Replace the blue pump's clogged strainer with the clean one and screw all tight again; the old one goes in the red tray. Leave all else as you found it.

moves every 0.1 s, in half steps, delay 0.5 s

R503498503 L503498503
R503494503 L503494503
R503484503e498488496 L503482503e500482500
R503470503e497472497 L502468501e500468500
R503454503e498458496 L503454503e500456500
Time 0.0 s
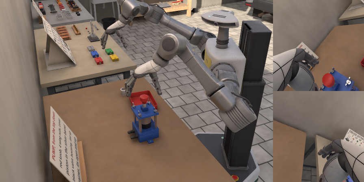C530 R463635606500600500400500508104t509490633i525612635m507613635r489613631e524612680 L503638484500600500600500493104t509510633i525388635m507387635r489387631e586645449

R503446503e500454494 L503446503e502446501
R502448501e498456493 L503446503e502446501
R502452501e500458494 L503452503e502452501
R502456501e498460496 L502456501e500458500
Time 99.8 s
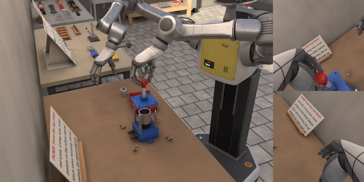C530 R456653546500600500425500433104t509490633i524612634m507612635r489610631e486584648 L502627487500600500594500535028t515472634i526428635m506428635r489453560e612575468

R568498416502512501500t501508500i500496500m500494500r500494500 L521502397t503466487e524522478
R568500416500512500500t501503500i500496500m500495500r500495500 L522516400t503466487e519530477
R568498416500512500500t500499500i500499500m500499500 L520538412t503466487e514536475
R568496416500512500500t500507500i500495500m500497500 L516558422t503466487e509542474
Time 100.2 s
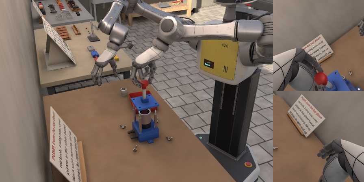C530 R459653542500600499424500435091t510497634i524603635m507606635r489605631e486583643 L503627482500600500594500535028t515472634i526428635m506428635r489453560e614576466

R568498416500512500500t500500499i500499500m500499500 L514570431t503466487e505546475
R568498416499512502500t500502500i500498500m500499500 L514576434t503466487e504548477
R567498418499512502500t500499500i501501500m500499500 L515578436t503466487e501548480
R566498419500512500500 L514578441t503466487e498552480
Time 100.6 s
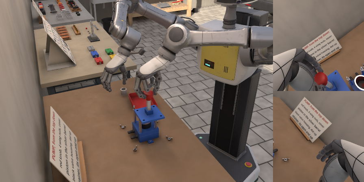C530 R472654524500600500418500442072t511507634i524595635m507596635r489595631e487577623 L507628460500600500594500535028t515472634i526428635m506428635r489453560e621580462

R561498425500512500500i500501500m500499500 L510574451t503466487e496548483
R553498435499510502500 L507568464t503466487e492540488
R539498454497508500500 L504556483t503466487e491532492
R525498474 L501540498t502466487
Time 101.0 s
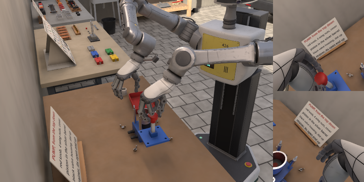C530 R487653506500600500413500450068t512509634i524591635m507594635r489594631e493574600 L510643444500600500594500535028t515472634i526428635m506428635r489453560e623589456

R511496491 L500518506t502466487
Lt502466487
R499498504500500500500 Lt502466487
Lt502466487
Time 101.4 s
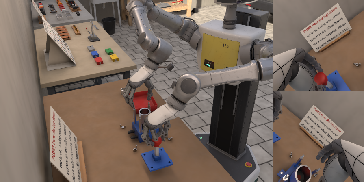C530 R500654489500600501409500458067t512509634i525592635m507593635r489594631e503575581 L512660432500600500594500535028t515472634i526428635m506428635r489453560e624598453

Lt502466487
Lt502466487
R500498506 L498496506t502466487
R498498509 Lt502466487
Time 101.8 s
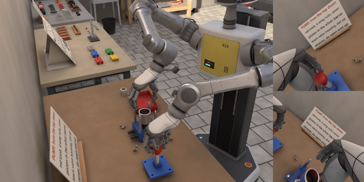C530 R503653485500600500409500460067t512509634i525592635m507593635r489594631e506576577 L512666431500600500594500535028t515472634i526428635m506428635r489453560e624601452

L499496507t502466487
Lt502466487
R500498503 Lt502466487
L500496503t502466487
Lt502466487
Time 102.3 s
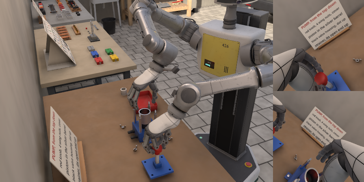C530 R503653485500600500409500460067t512509634i525592635m507593635r489594631e506576577 L512666431500600500594500535028t515472634i526428635m506428635r489453560e624601452

Lt502466487
Lt502466487
Lt502466487i497519494
R500506503 Lt502466487
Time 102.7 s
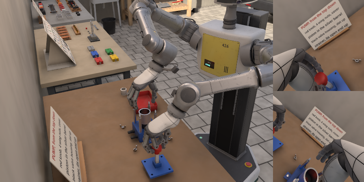C530 R502653485500600500408500460067t512509634i525592635m507593635r489594631e505576577 L512666432500600500594500535028t515472634i526428635m506428635r489453560e624601452

R500526503 Lt502466487
R500548503 Lt502466487
R500564503 Lt502466487
R500572503 Lt502466487
R502568501 Lt502466487
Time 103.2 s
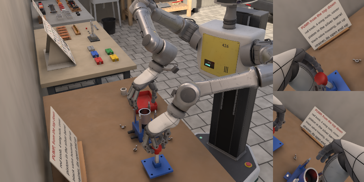C530 R502653485500600500408500460067t512509634i525592635m507593635r489594631e505576577 L512666432500600500594500535028t515472634i526428635m506428635r489453560e623601452

R502560504e502530476 Lt502466487
R502546504e503524481 Lt502466487
R502530504499500502500e499522486 Lt502466487m500516494
R499514504 Lt502466487
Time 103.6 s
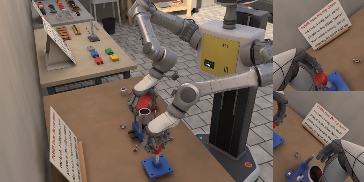C530 R502663485500600500408500460067t512509634i525592635m507593635r489594631e504580575 L512666432500600500594500535028t515472634i526428635m506428635r489453560e623601452

Lt502466487
Lt502466487
Lt502466487
Lt502466487
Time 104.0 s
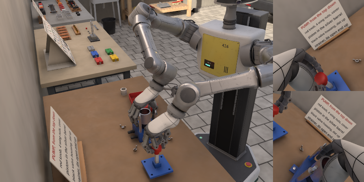C530 R503676485500600500409500460067t512509634i525592635m507593635r489594631e504585571 L512666432500600500594500535028t515472634i526428635m506428635r489453560e624601452

Ri500499500m500499500r500499500 Lt502466487
Rt501504500i500496500m500496500r500496500 Lt502466487
Ri500495500m500495500r500495500 Lt502466487
Rt501504500i500495500m500495500r500495500 Lt502466487
Rt501504500i500495500m500495500r500495500 Lt502466487
Rt501504500i500495500m500495500r500495500 Lt502466487
Rt501504500i500495500m500495500r500495500 Lt502466487
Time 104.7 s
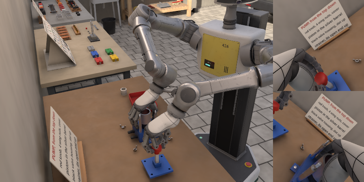C530 R502678485500600500408500460067t512509634i525592635m507593635r489593631e504587570 L512666432500600500594500535028t515472634i526428635m507428635r489453560e624601452

Rt501504500i500495500m500495500r500495500 Lt502466487
Rt500499500i500495500m500499500r500495500 Lt502466487
Ri500495500r500495500 Lt502466487
Rt500507499i500497499m500498499r500495500 Lt502466487
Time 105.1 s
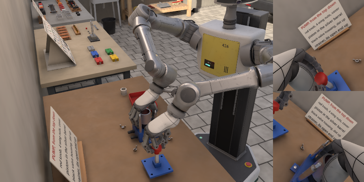C530 R502678485500600500408500460056t513514634i525586635m507587635r489587631e504587570 L512666432500600500594500535028t515472634i526428635m507428635r489453560e623601452

Rt502519498i500493499m500495499r500497500 Lt502466487
Rt502528494i499489497m500492498 Lt502466487
R500488503t502527494i499487497 Lt502466487
R500472503t502526495i498485497m500489498r500496499 Lt502466487
